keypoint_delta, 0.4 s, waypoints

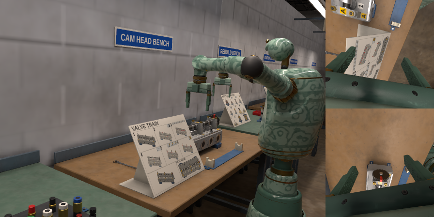R 425 217 2044, 0 100 0, 97 0 -26, 100. L 186 218 1443, 0 100 0, 83 0 -56, 100. Base. Camera 534, 1 16 99, 100 -6 0

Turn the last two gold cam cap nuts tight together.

done
